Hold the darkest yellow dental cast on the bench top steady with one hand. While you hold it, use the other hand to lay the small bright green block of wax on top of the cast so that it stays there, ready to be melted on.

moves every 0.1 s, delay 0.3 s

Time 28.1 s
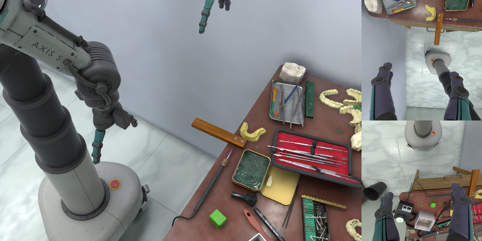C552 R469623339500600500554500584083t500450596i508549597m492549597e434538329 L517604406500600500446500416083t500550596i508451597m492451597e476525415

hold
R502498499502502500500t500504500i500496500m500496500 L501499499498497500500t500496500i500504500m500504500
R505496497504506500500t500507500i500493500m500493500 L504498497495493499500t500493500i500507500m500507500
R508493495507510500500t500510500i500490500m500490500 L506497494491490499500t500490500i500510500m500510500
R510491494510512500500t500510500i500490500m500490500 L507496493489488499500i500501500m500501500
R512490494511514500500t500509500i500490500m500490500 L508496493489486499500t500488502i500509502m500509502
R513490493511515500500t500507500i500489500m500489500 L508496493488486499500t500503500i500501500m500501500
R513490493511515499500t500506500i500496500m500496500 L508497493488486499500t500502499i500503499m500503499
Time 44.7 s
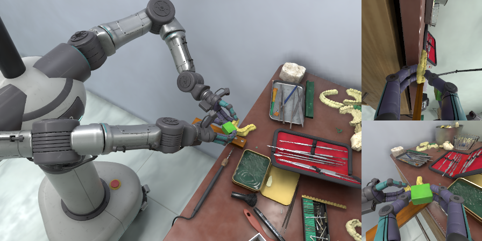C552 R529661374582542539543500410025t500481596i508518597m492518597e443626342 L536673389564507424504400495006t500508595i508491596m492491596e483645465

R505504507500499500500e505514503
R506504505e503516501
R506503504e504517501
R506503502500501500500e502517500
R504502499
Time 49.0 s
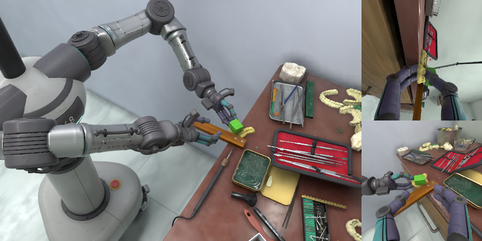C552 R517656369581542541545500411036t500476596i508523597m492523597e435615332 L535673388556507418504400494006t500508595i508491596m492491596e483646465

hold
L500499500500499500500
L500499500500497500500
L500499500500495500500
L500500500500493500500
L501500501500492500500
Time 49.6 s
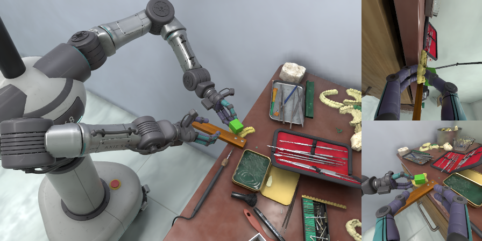C552 R517655369581542541546500411036t500476596i508523597m492523597e435615332 L536672388558507419504400495006t500508595i508491596m492491596e483646465

L501499501500492500500
L501499501500492500500
L501500500500492500500
L501500500500492500500
L501500500500493500500
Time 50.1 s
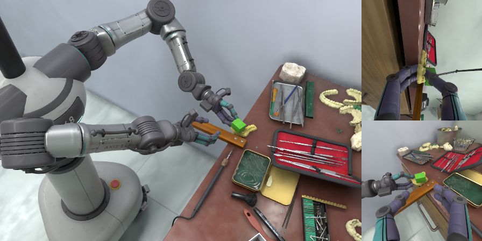C552 R517655369581542541546500411036t500476596i508523597m492523597e435615332 L536672389569507428505400495006t500508595i508491596m492491596e484645464

L501500501500495500500
hold
Lt500492497i500508497m500507498
Lt500500501i500501500m500501500
Lt500501500i500499500m500499500
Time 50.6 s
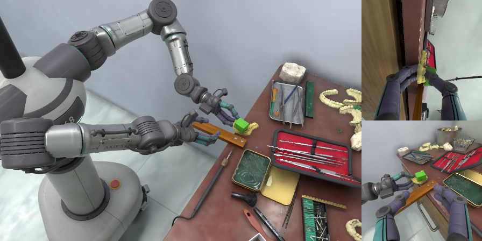C552 R517655369581542541546500411036t500476596i508523597m492523597e435615332 L537673389576507435506400496006t500508595i508491596m492491596e485644462

hold
Lt500500499i500499500m500499500
Lt500501499
Lt500505500i500495500m500495500
Lt500509500i500492500m500492500
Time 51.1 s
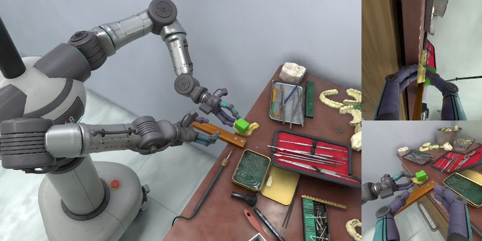C552 R517655369581542541546500411036t500476596i508523597m492523597e435615332 L537673389576507435506400496010t500511596i508489597m492489596e485644462

hold
hold
hold
hold
hold
hold
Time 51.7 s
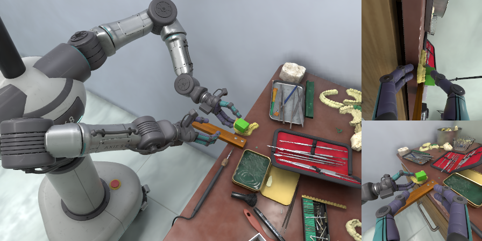C552 R517655369581542541546500411036t500476596i508523597m492523597e435615332 L537673389576507435506400496027t500520596i508481597m492481596e485644462

L494499500
L488499500
L485499501
L487499501
L492494500500498500500
L498490499500496500500
L502490498500496500500
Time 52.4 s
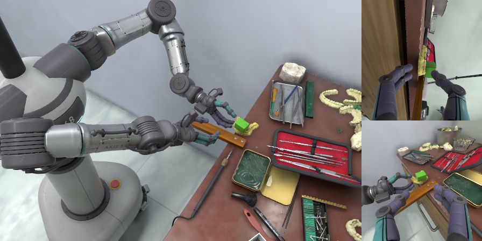C552 R517655369581542541546500411036t500476596i508523597m492523597e435615332 L532672389576507435506400496027t500520596i508481597m492481596e483644464

L505491497500497500500
L506494496500498500500
L506497496
L505499496
L505500496
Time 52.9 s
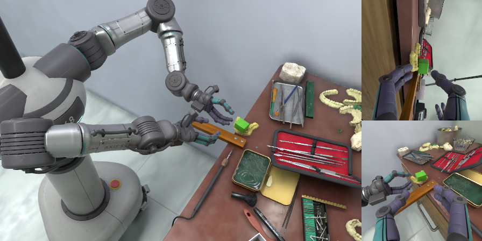C552 R517655369581542541546500411036t500476596i508523597m492523597e435615332 L532668388579507440506400496027t500520596i508481597m492481596e484642463

L506500497
L505500497
L505500497
L504500497
L502500498
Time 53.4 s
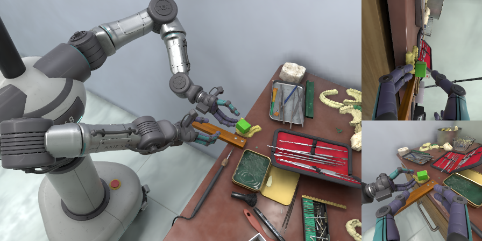C552 R517655369581542541546500411036t500476596i508523597m492523597e435615332 L535668387580507440506400496027t500520596i508481596m492481596e486641460

hold
hold
hold
L496500502
L492498505i500499500
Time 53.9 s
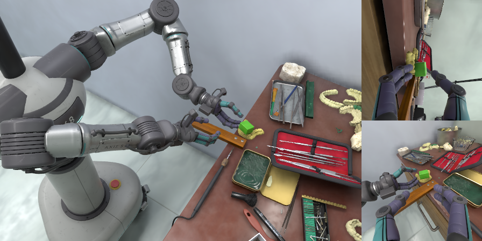C552 R517655369581542541546500411036t500476596i508523597m492523597e435615332 L537668386580507440506400496027t500520596i508482596m492481596e487641459

L487493510
L484487513
L486480513
L490476511
L493480508
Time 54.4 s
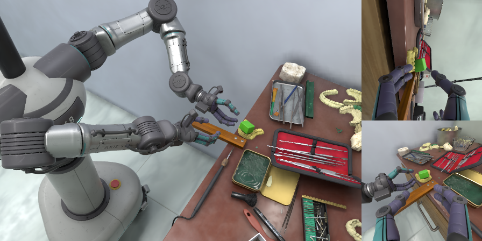C552 R517655369581542541546500411036t500476596i508523597m492523597e435615332 L533666389580507440506400496027t500520596i508481596m492481596e483642465

L496487505
L498494502
hold
L500499500
hold
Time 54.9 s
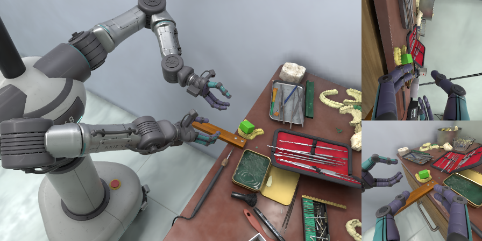C552 R517655369581542541546500411036t500476596i508523597m492523597e435615332 L529657393580507440506400496027t500520596i508481596m492481596e477644471

hold
hold
hold
hold
hold
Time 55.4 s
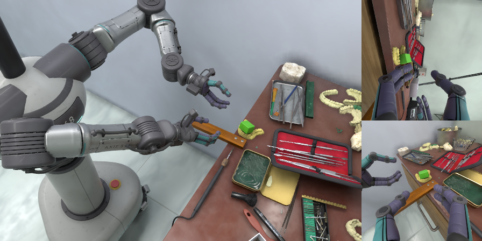C552 R517655369581542541546500411036t500476596i508523597m492523597e435615332 L529657393580507440506400496027t500520596i508481596m492481596e477644471

hold
hold
hold
hold
hold
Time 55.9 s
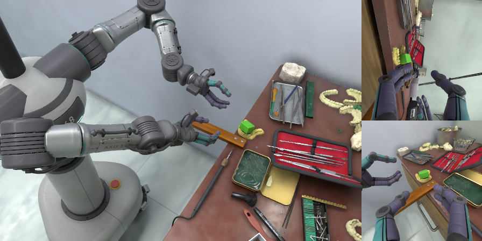C552 R517655369581542541546500411036t500476596i508523597m492523597e435615332 L529657393580507440506400496027t500520596i508481596m492481596e477644471

done
